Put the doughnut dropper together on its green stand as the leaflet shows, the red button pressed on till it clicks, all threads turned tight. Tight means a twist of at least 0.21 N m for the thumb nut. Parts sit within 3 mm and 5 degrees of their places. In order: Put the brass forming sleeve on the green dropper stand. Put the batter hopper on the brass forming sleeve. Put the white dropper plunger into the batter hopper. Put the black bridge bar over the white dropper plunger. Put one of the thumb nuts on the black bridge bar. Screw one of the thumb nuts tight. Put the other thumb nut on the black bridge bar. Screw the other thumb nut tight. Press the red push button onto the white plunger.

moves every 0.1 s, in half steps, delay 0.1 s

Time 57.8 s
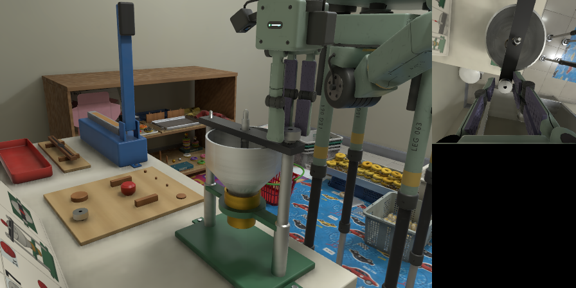C518 R524530360500600500555500584035e603492398

R500500500500392500500e500500500
R500500500500390500500e500502500
R500500500500390500500
R500500500500392500500e501504497
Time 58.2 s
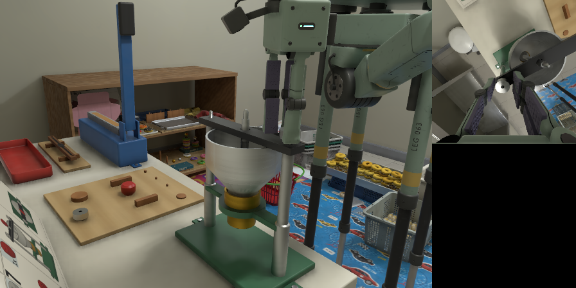C518 R524530360500600500477499597035e603492397

R500500500499392498500
R500500500500390500500e498504496
R499500503500390500500e501504497
R499500503500392500500
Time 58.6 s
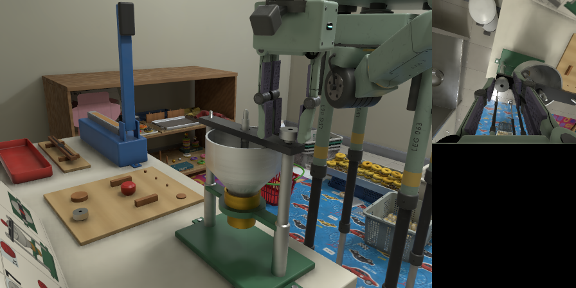C518 R525530360500600500414500551035e603492397

R497500503500392500500e498498501
R497500503500392500500e500502500
R496500502500392500500e498508496
R496500502500392500500
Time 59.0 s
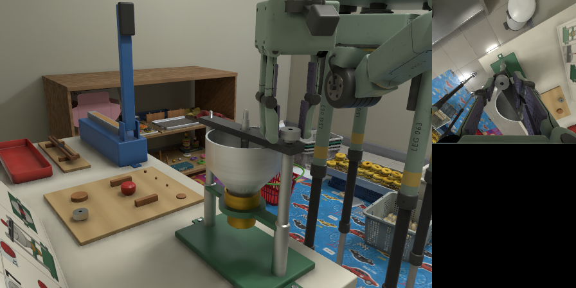C518 R525530360500600500404500474035e603492398

R498500501501394502500e501504497
R500498500498392501500e503506497
R502500499500388500500
R500500500500400500500
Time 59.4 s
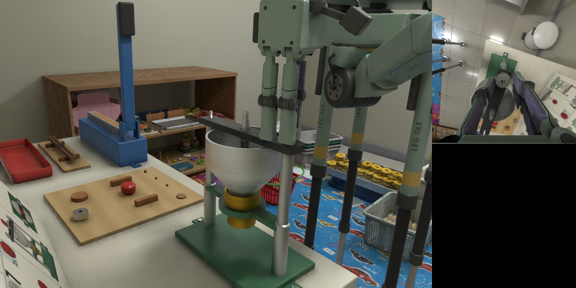C518 R524529360500600500452500412035e603492397

R500500500500436500500
R500500500500476500500
hold
hold
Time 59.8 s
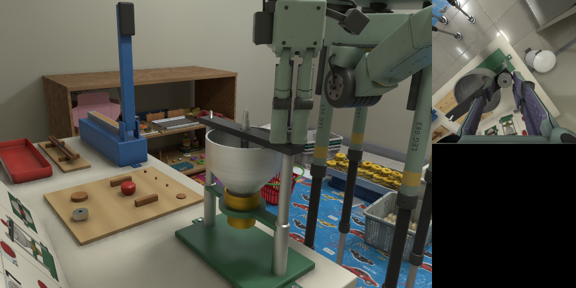C518 R524530360500600500499500400035e603489399

R500500500500530500477
R500500500500560500500
R500502500500586500500
R500502500500602500500
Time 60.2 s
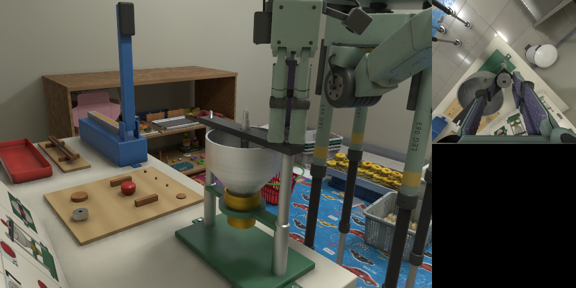C518 R524529360500600500478500402030e603491398

R499502498500610500500
R498502496500614500500
R498502495500614500500
R495500493499608503500
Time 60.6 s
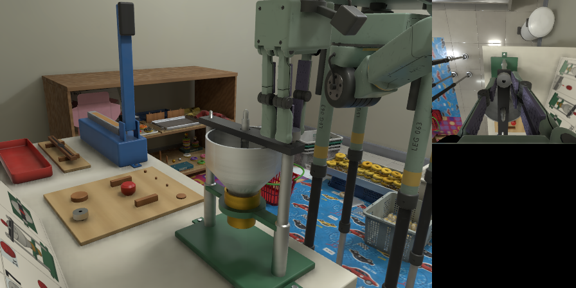C518 R525529361500600501416501446027e603496396

R494500492499584503500e493524488
R492500491499554503500
R490500491497542503500
R490500491497538503500
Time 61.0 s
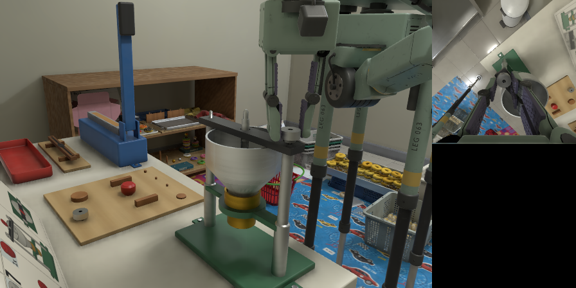C518 R526529361501600502400501504027e603500393

R488500492497538503500
R488500492497544503500
R488500492496568506500e500500500
R485500491498596505500e499494503
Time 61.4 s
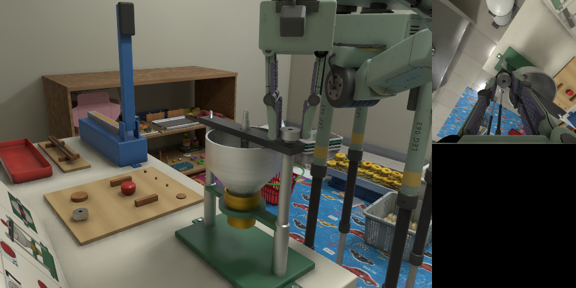C518 R526529361502600502405501533027e602502393

R486500493498612505500
R486500498498614505500e497500499
R487500501500614504500e501498502
R487500501500614504500e498506496
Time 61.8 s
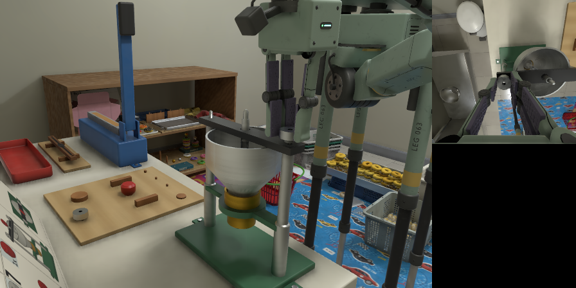C518 R526529360502600500453500588025e602501393

R487500501502614504500e499502498
R487500501502614504500e498496501
R487500501502614504500e497506499
R488500503502614504500e497502499
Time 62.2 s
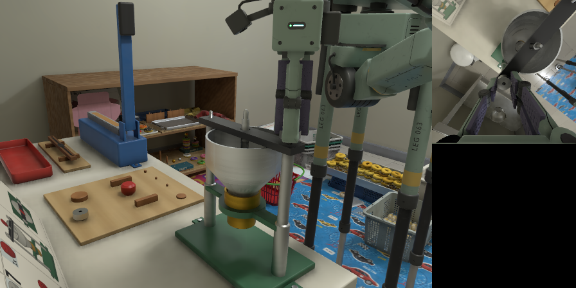C518 R526530360502600499533500594025e602501393

R486500504503614503500e498498501
R486500504503616503500e494504496
R488500503503616503500e495502498
R489500505503614501500e496498502
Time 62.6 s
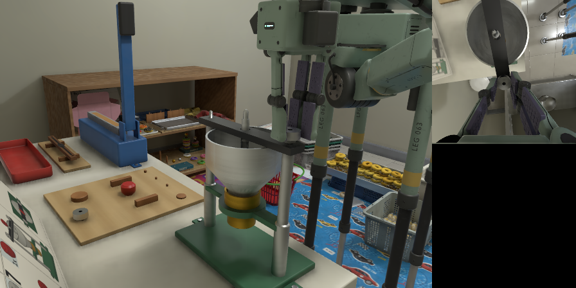C518 R526530360501600499592499539025e603502393

R489500505501614502500e495506498
R489500505501614502500e497502499
R489500505503616501500e496496502
R489500505503604501500e495502498
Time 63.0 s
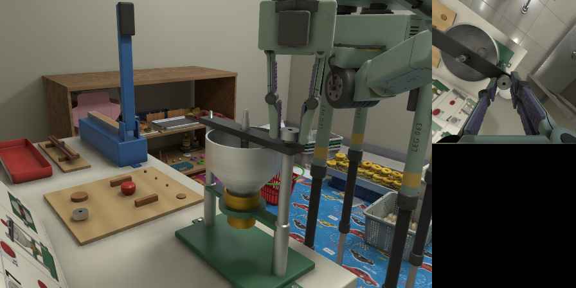C518 R526530360500600499591499458025e603502393

R491500504501568502500
R491500504501528502500
hold
hold
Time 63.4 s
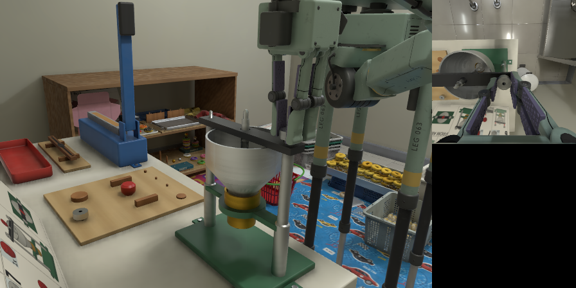C518 R526530360501600500560499420025e602502393

R498500501500500500500
hold
hold
R498500501
R500500500
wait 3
R500500500500492500510
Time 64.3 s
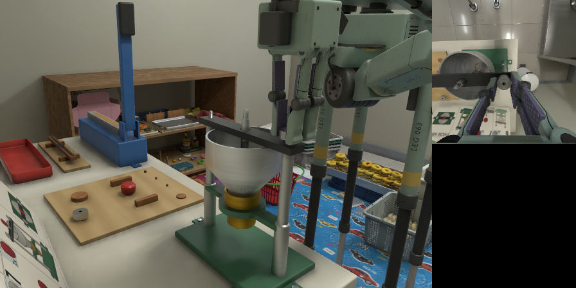C518 R526530360501600500559499419025e602502393

R496500502501454502509
R493500503501414502500
R493500503500396500500
R496500502500392500500
